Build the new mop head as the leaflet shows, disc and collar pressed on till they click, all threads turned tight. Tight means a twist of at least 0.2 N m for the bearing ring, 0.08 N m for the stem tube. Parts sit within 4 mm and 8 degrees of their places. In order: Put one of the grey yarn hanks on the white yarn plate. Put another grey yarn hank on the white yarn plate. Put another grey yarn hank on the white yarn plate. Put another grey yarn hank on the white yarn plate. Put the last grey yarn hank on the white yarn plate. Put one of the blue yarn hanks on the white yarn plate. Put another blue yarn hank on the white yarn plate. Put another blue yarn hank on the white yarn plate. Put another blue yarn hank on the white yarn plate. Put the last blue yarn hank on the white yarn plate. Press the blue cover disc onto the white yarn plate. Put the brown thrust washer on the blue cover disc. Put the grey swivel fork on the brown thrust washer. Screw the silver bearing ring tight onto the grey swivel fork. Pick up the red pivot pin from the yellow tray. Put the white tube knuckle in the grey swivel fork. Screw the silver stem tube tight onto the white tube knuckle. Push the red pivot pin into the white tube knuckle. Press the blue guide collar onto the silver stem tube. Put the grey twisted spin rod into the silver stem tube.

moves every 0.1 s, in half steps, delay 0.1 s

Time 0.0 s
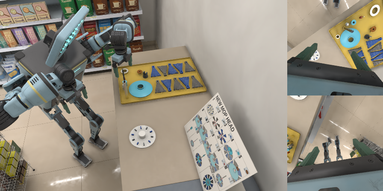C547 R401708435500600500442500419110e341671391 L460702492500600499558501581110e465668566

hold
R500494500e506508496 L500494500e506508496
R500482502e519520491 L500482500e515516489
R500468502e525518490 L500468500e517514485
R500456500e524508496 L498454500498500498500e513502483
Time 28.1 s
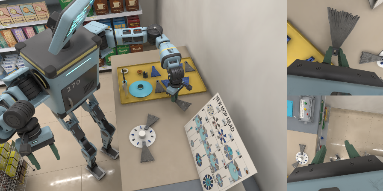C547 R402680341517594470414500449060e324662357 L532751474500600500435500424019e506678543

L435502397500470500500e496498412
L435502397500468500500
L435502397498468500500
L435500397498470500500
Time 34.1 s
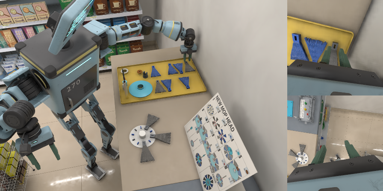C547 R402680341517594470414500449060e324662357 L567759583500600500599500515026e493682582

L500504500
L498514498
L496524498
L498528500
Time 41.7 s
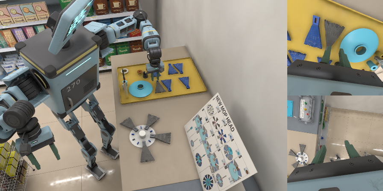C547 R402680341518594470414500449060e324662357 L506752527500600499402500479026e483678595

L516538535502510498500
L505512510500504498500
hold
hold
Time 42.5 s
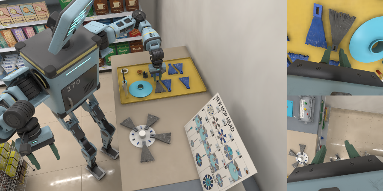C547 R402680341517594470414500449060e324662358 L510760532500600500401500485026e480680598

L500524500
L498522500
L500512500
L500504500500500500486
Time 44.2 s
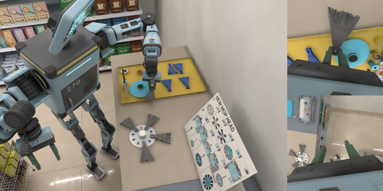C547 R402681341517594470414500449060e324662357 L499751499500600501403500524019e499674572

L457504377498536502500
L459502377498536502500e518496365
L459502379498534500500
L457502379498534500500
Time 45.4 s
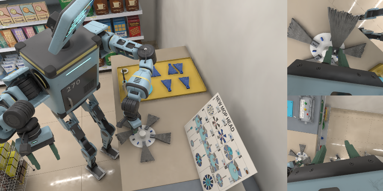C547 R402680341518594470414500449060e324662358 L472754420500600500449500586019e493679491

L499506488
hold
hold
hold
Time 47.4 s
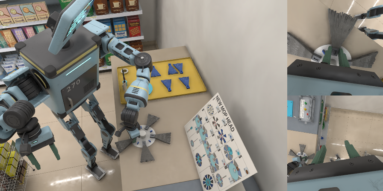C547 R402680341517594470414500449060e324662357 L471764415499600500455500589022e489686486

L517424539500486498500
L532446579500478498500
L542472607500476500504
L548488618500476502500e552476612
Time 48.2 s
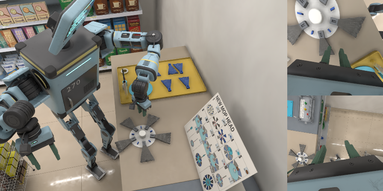C547 R402680341518594470414500449060e324662357 L486750453500600499430501571026e505674521

L548502618500474500500e501494624
L548502618502474500500e491494624
L546500616502476500500e481500623
L548502616502476500500e471506622
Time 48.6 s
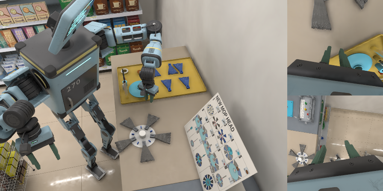C547 R402680341518594470414500449060e324662358 L496750479500600499417500557026e506673549

L548500618502476500500e461506620
L548500618500476500500e452508615
L548500616500476500500
L548500616502476500500
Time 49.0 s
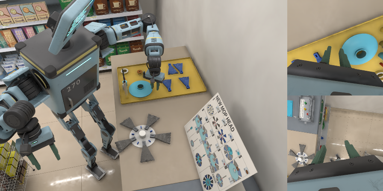C547 R402681341517594470414500449060e324662357 L506750505500600499409500540026e497675576

L548500616502476500500
L548500616500474500500
L548500618500474500500
L548500618502476500500
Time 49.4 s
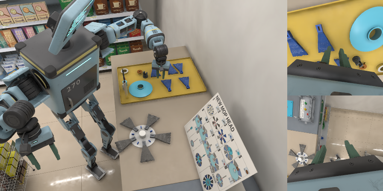C547 R402680341518594470414500449060e324662357 L516750530500600499402500522026e483678595

L546500616502476500500
L548500614500476498500
Re500500498 L548502616500476498500e460514527
L548504616502474500500e470512520
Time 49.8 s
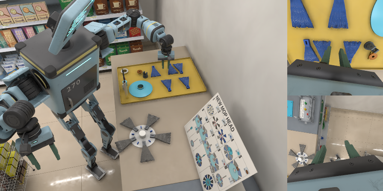C547 R402680341517594470414500449060e324662357 L526750556500600499400500504026e471680606

L543522603502476500500e483506511
L534548579500478500500e500500502
L520552550502484500500e506500496
L511526521
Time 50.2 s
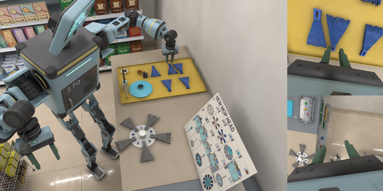C547 R402680341517594470414500449060e324662357 L534757577499600499401499486026e467682608

hold
hold
hold
hold
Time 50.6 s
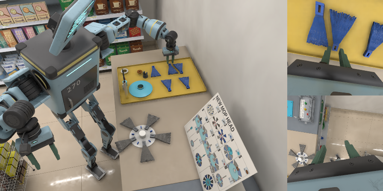C547 R402680341517594470414500449060e324662357 L535759578500600500401500485026e468682607

L498504498
L498508496498500500500
L498514496
L500522498
L500526500
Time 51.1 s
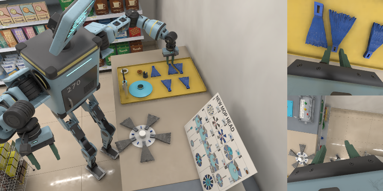C547 R402680341517594470414500449060e324662357 L535761578500600499401500485026e468682607

L500522500
L500512500
L500504500500500500486
hold
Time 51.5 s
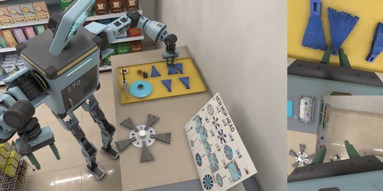C547 R402680341517594470414500449060e324662357 L535765578500600499401500485026e469682606

hold
hold
L500494498
L499460492500498500492
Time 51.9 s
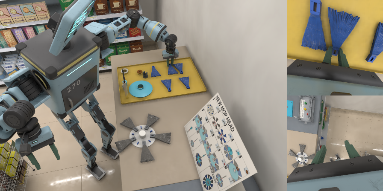C547 R402680341517594470414500449060e324662357 L535765578500600499401500485019e469681606

L496428478500494500500
L484432443500490500500
L475452408502488500500
L472476388502488500500
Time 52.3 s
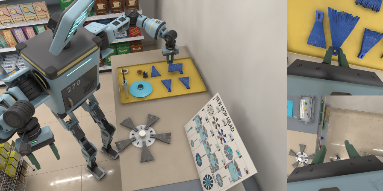C547 R402680341517594470414500449060e324662357 L533754571500600499402500481019e467681608

L473494380500488500500
L471502380498486500500
L469502379498486500500e555490454
L468502381500488502500e562482444
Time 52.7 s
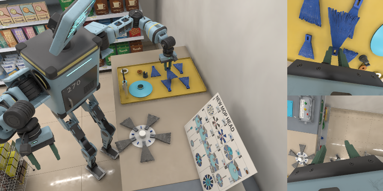C547 R402680341517594470414500449060e324662357 L527751546501600500404501472019e476680601

L471502380500488502500e563482434
L470502382500486500500e564486422
L469502379498486500500e560484416
L471500380498488500500
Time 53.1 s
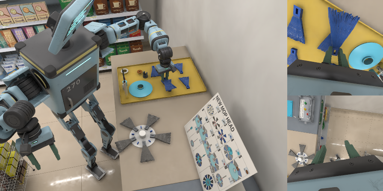C547 R402681341517594470414500449060e324662358 L521751519500600500407500462019e490676587

L470500382500488500500
L470502382500486500500
L471502380498486500500
L471502380498488500500e528494388
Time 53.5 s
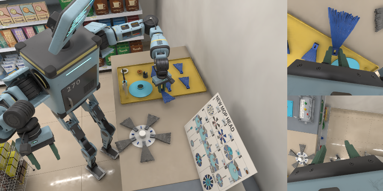C547 R402680341517594470414500449060e324662358 L514751493500600500411500454019e502674565

L470500382500488500500e520494383
L470500382500486500500e512498383
L470504382500486500500e502506384
L471500380498488500500e492506385
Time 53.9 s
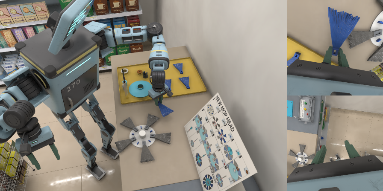C547 R402681341517594470414500449060e324662358 L508752467500600500417500445019e506673539

L471500380498488500500
L468504381500488500500
L471502380498488500500
L471500380498488500500
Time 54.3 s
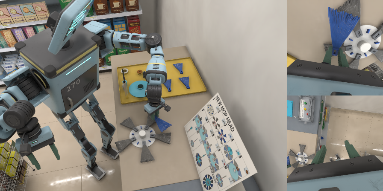C547 R402680341517594470414500449060e323661358 L502752440500600500422500437019e503676514

L470504386500488500500
L477514406500490498500
L483526431498492498500
L493520463
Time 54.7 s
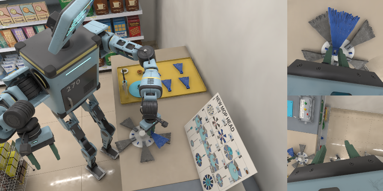C547 R402680341517594470414500449060e323661358 L496754416500600501428500431019e492680490

hold
hold
hold
L502514502
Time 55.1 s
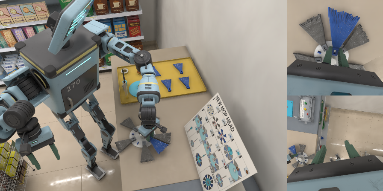C547 R402680341517594470414500449060e323661358 L495756411500600499429500429019e489683486

L502528502502498502500
L500532502
L500528502500500500500
L500524502
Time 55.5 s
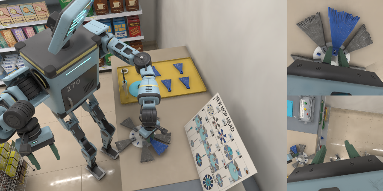C547 R402680341517594470414500449060e323661358 L495761412499600500430500429019e488686485

L500520500
L502512500
hold
hold
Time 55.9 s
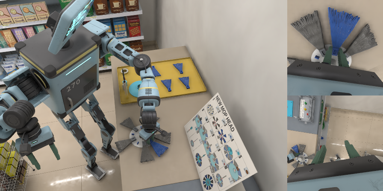C547 R402680341517594470414500449060e323661358 L495765412500600500430500429019e487688485

L500502500500500500510
L500502500500500500503
L502500500
L502494498
L506470502
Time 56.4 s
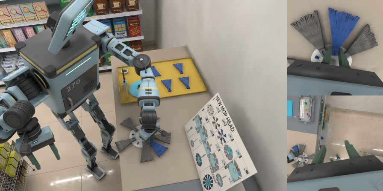C547 R402680341517594470414500449060e323661358 L495765412500600500430500429022e487688485

L511434511500504500500
L527424538500510500500
L547446576500516500500
L563474603500518500504e559468599
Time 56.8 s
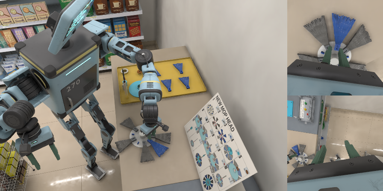C547 R402680341518594470414500449060e323661358 L498753415500600500427500431022e492681490

L568490611500520500500
L566498611500518502500
L566498609502518502500
L568500609502518500500
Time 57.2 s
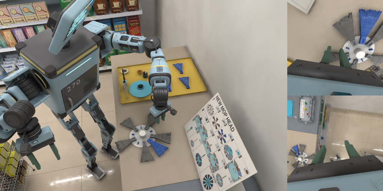C547 R402680341518594470414500449060e324662358 L512750439500600499418500442026e503676513

L570502609500518500500
L570502611500518500500e509494595
L568500611500518500500e504494586
L568498609500518500500e498498584
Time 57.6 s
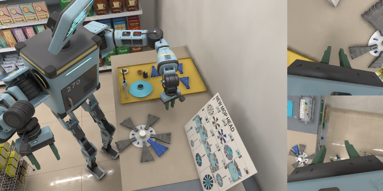C547 R402680341517594470414500449060e324662358 L527750463500600500411500454026e506676535

L568500609500518500500e492502578
L568502609500518500500e489502571
L568500609500518500500
L568506609502518500500
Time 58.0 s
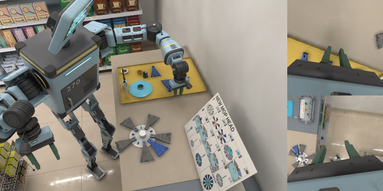C547 R402680341518594470414500449060e323661358 L542750487500600499406500467026e505675552

L568504609500518498500
L561520597500518500500
L549546578500516500500
L531550548500512500500
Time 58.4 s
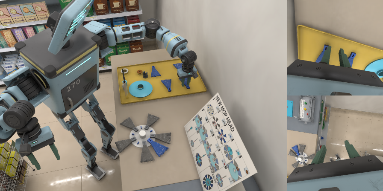C547 R402680341518594470414500449060e323661358 L556752511500600499402500480026e502678563

L513526521
L502504502500502498500
hold
L500500498
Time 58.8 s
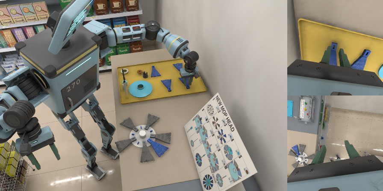C547 R402680341517594470414500449060e323661358 L560759518500600499401500485026e502681563

L504502500
L506504504
L506510504500498500500
L504520502
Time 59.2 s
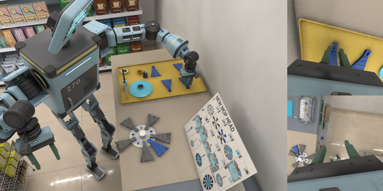C547 R402680341517594470414500449060e323661358 L560759518500600500401500485026e502681563

L500524500
L500524500
L500518500
hold
